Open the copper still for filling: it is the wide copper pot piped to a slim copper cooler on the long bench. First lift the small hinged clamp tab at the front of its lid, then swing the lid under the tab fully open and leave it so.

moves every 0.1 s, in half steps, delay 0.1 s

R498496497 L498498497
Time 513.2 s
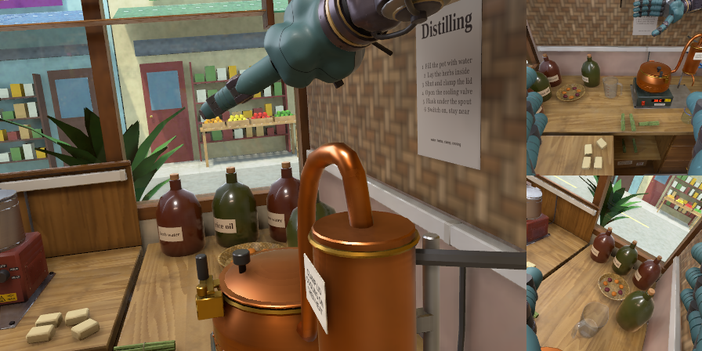C512 R503498438457524587579463549202t500381732i537616735m500616735r463616735e486457267 L307488453597521515515499401202t500620732i537383734m500383734r463383734e250409351

Rt500512505i500494503m500494503r500494503
Rt500550516i500470511m500470511r500470511
R498496497t500603513i500435516m500435516r500435516
Rt500643490i500420513m500420513r500420513 L498496497
Rt500642462i500428504m500428504r500428504
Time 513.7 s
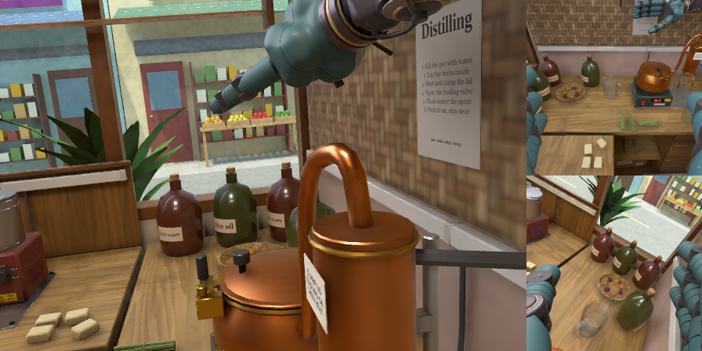C512 R503498437457524587579464550106t500442749i537576748m500576748r463576748e486457267 L307488453597521515515499401202t500620732i537383734m500383734r463383734e250409351

Ri500456499m500456499r500456499
Rt500542477i500486499m500486499r500486499
Rt500518489i500498499m500480497r500498499
Rt500510492i500492487m500462484r500492487
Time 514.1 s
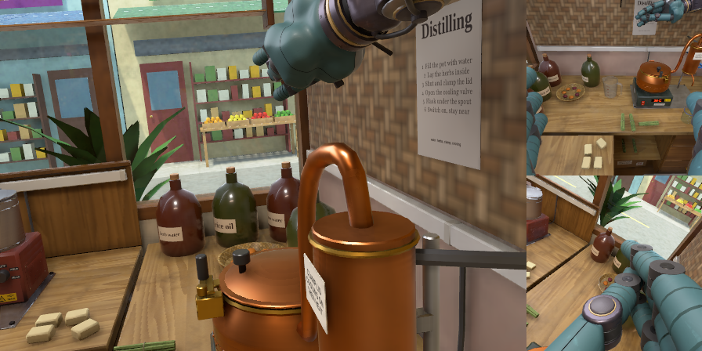C512 R503498437457524587579464550000t500530731i537522750m500550753r463522750e486457267 L307488453597521515515499401202t500620732i537383734m500383734r463383734e250409351

Rt500488498i500486459m500457457r500486459
Rt500474500i500495433m500470431r500495433
Rt500473501i500506442m500475431r500506442
Ri500513464m500470442r500513464
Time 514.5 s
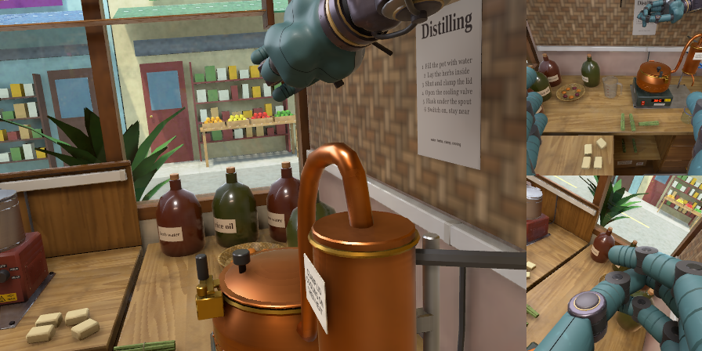C512 R503498437457524587579464550000t500528719i537506697m500547727r463506697e486457267 L307488453597521515515499401202t500620732i537383734m500383734r463383734e250409351

Rt500488502i500508492m500485470r500508492
Rt500490501i500505495m500501494r500505495
Rt500493501m500501496
R495500496498502501500t500494503
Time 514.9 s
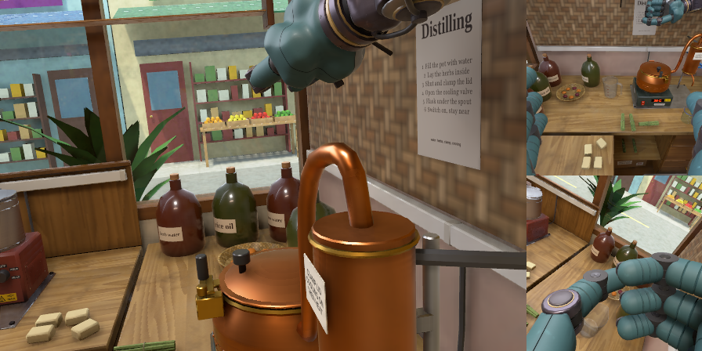C512 R503498437457524587579463549000t500502729i537517676m500521678r463517676e486457267 L307488453597521515515499401202t500620732i537383734m500383734r463383734e250409351

R490506493495504504500t500498502
R482516488487508507500m500499499
R472526485480512510500t500501501m500499499
R468532483477516512500
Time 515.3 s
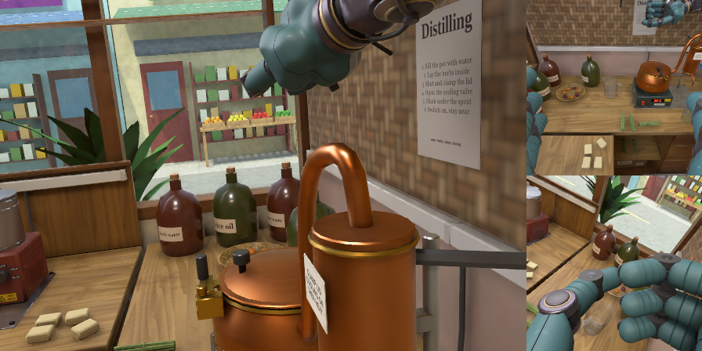C512 R501502436460528587582470548000t500498731i537518674m500520674r463518674e481450266 L307488453597521515515499401202t500620732i537383734m500383734r463383734e250409351

R467536482475518513500m500499499
R470536482472518513500t500502500m500498499
R474536484469518512500
R477534485469516512500t500501500m500499500
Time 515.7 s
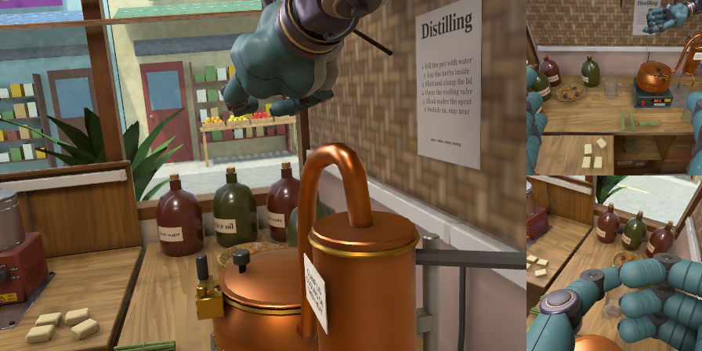C512 R494511433469542585591488540000t500499732i537518674m500518673r463518674e468434270 L307488453597521515515499401202t500620732i537383734m500383734r463383734e250409351

R477532485471516511500
R479528485470516509500
R481528487470516509500
R483526487470516509500
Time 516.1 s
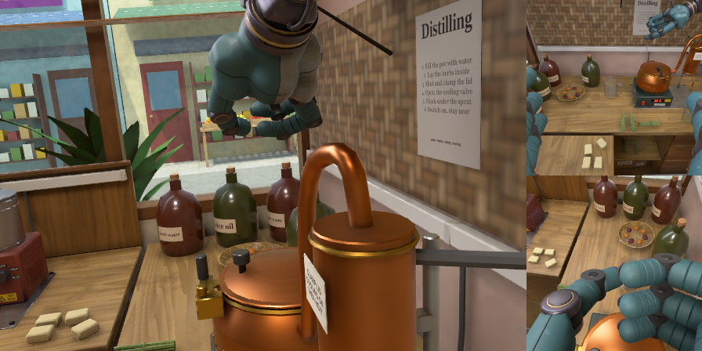C512 R490519430476558578596504527000t500500732i537518674m500518673r463518674e455416281 L307488453597521515515499401202t500620732i537383734m500383734r463383734e250409351

R485526489469516508500
R487526489469516508500
R489524488469516505500
R492522489469516505500
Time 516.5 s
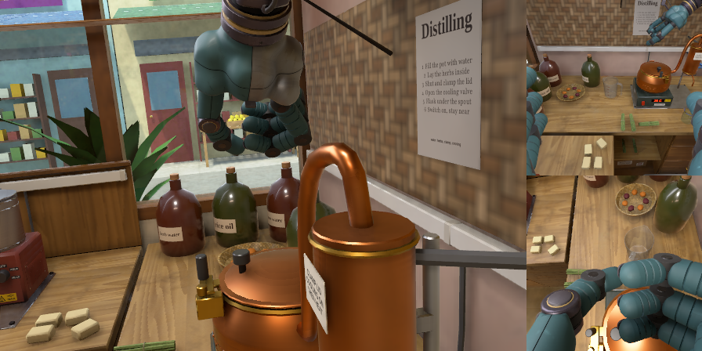C512 R487526428482574565598515511000t500500732i537518674m500518673r463518674e443404297 L307488453597521515516499401202t500620732i537383734m500383734r463383734e250409351

R492522489468516503500
R492522489470516502500
R492522489470518499500
R493520487470520499500
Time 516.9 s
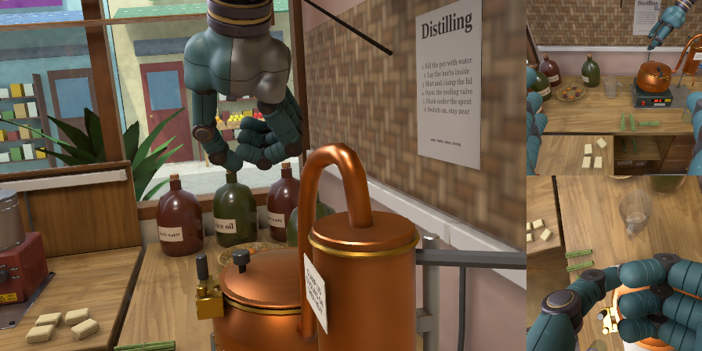C512 R486532425488587548598518493000t500500732i537518674m500518673r463518674e437398311 L307488453597521515516499401202t500620732i537383734m500383734r463383734e250409351

R493520487469520498500
R495520489469520495500
R493520487471520494500
R492520486474520491500
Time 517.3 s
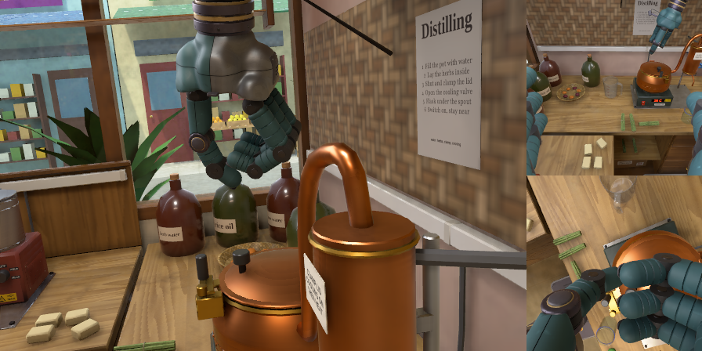C512 R485538422496596528596512474000t500500732i537518674m500518673r463518674e434395322 L307488453597521515516499401202t500620732i537383734m500383734r463383734e250409351

R492520486475522489500
R491520484476524488500
R490520483478526486500
R487520482481526484500
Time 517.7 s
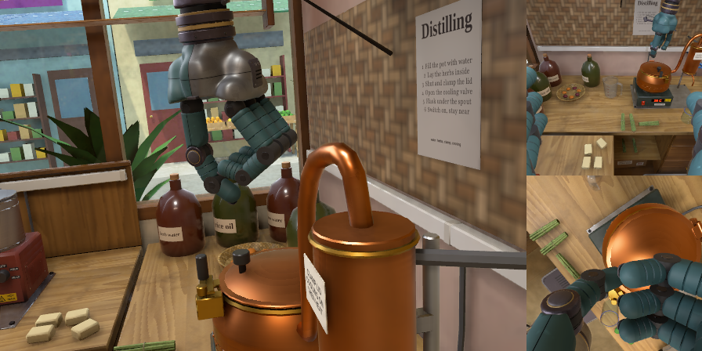C512 R483543419507599509590498456000t500500732i537518674m500518673r463518674e434394331 L307488453597521515516499401202t500620732i537383734m500383734r463383734e250409351

R486520481483528483500
R486520481487528482500
R483522480489528481500
R480522480492528481500
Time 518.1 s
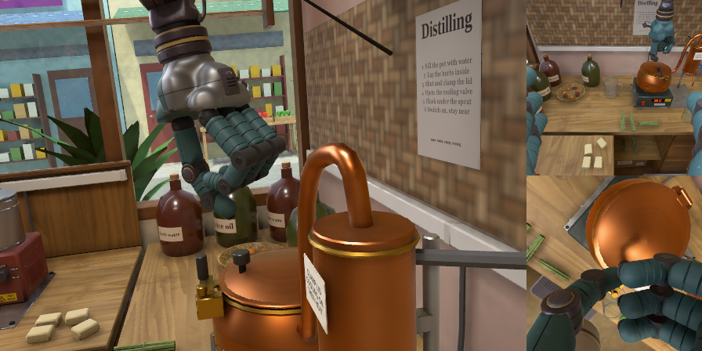C512 R481549414520598494577481439000t500500732i537518674m500518673r463518674e436394338 L307488453597521515516499401202t500620732i537383734m500383734r463383734e250409351

R481522477493530480500
R484518482496524484500
R488512487499518488500
R491504491501510494500
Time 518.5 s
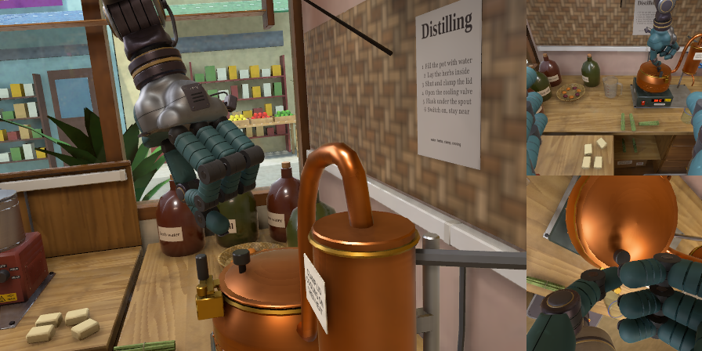C512 R477553411531594484560468426000t500500732i537518674m500518673r463518674e439396343 L307488453597521515515499401202t500620732i537383734m500383734r463383734e250409351

hold
R499498496
hold
hold
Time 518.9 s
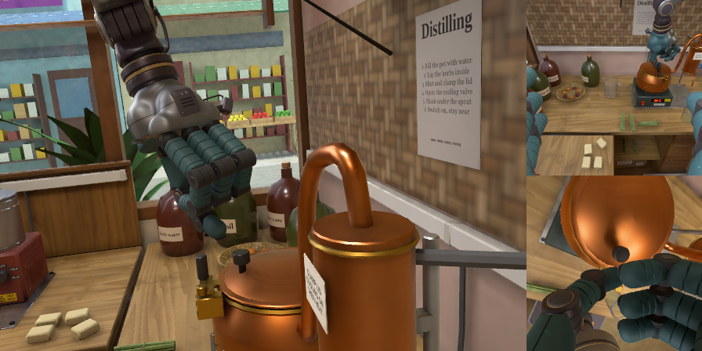C512 R476554410532593484557467424000t500500732i537518674m500518673r463518674e439396344 L307488453597521515515499401202t500620732i537383734m500383734r463383734e250409351

hold
hold
R499496496
hold
hold
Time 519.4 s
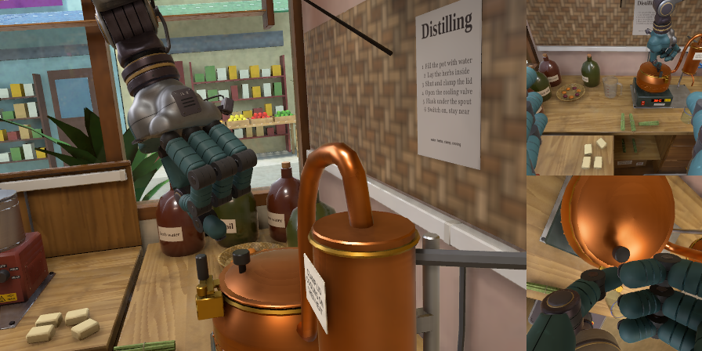C512 R476554410532593484557467425000t500500732i537518674m500518673r463518674e439396343 L307488453597521515515499401202t500620732i537383734m500383734r463383734e250409351

R500498497
R502504496
R501516494
R498528494
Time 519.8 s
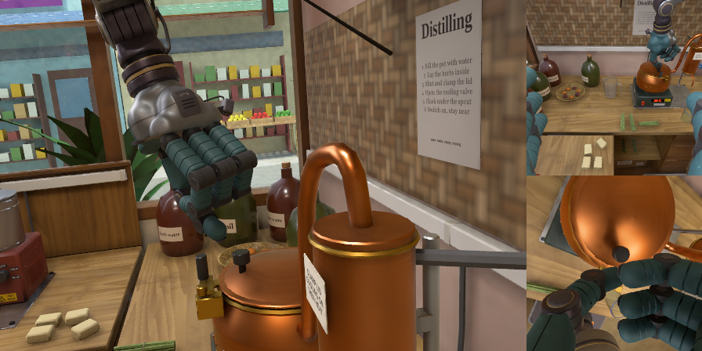C512 R477556409532593484557467424000t500500732i537518674m500518673r463518674e440396345 L307488453597521515515499401202t500620732i537383734m500383734r463383734e250409351

R496536495
R499536496
R499532496
R498524494
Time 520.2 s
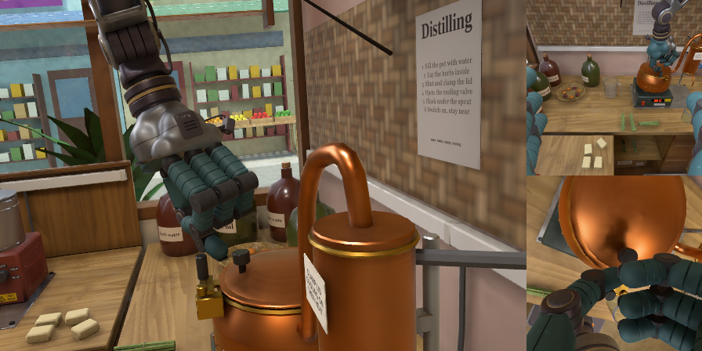C512 R476564409532593483557467425000t500500732i537518674m500518673r463518674e445398350 L307488453597521515515499401202t500620732i537383734m500383734r463383734e250409351

R496518495
R491510494500498500500
R485502493497496500500
R481498494496492501500
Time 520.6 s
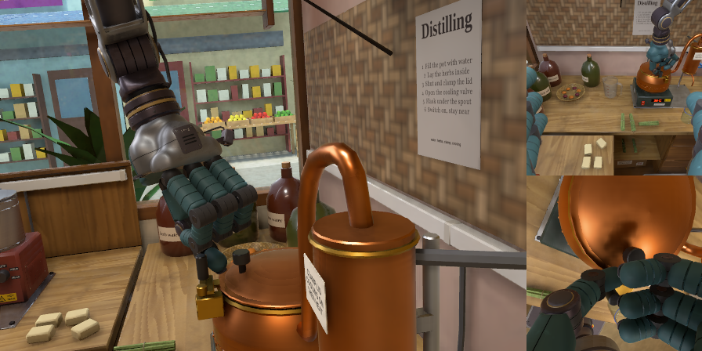C512 R475567408532593483558466426000t500500732i537518674m500518673r463518674e447399353 L307488453597521515515499401202t500620732i537383734m500383734r463383734e250409351

R475498493493488500500
R466498490488482504500
R463496490485478503500
R467498485484478504500
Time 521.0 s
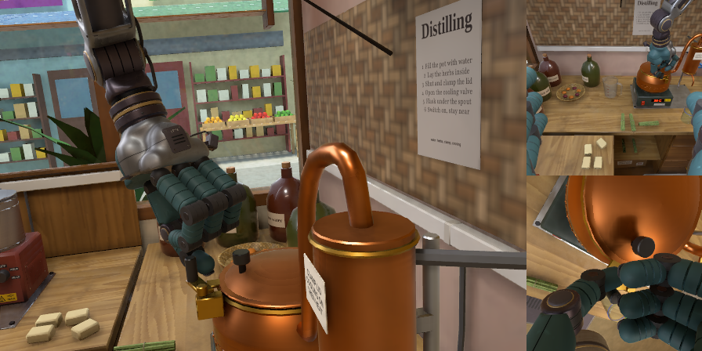C512 R468567407534592480567462437000t500500732i537518674m500518673r463518674e448400355 L307488453597521515515499401202t500620732i537383734m500383734r463383734e250409351

R470498479484478504500
R472498475483476507500
R476498470481476508500
R485498469481476508500
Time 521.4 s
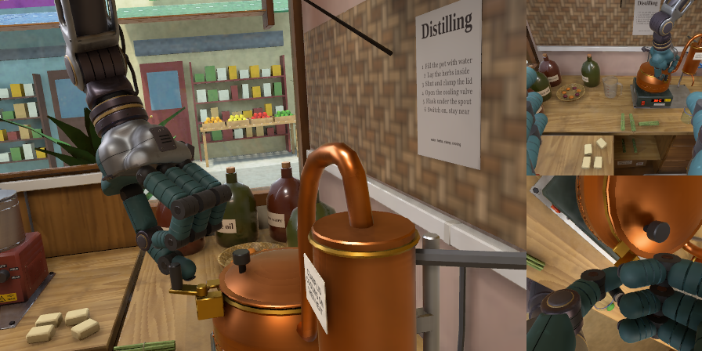C512 R462567402534590474579457456000t500500732i537518674m500518673r463518674e449401357 L307488453597521515515499401202t500620732i537383734m500383734r463383734e250409351

R491498470484478509500t500500501
R495498476487484507500
R499498481491490504500
R500498490495494504500
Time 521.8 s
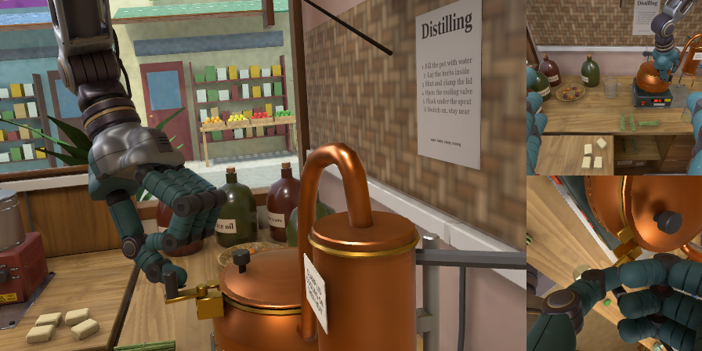C512 R461567398534589471586458471000t500500733i537518674m500518673r463518674e449401358 L307488453597521515515499401202t500620732i537383734m500383734r463383734e250409351

hold
hold
Rt500501499
hold
R500500500496498498500
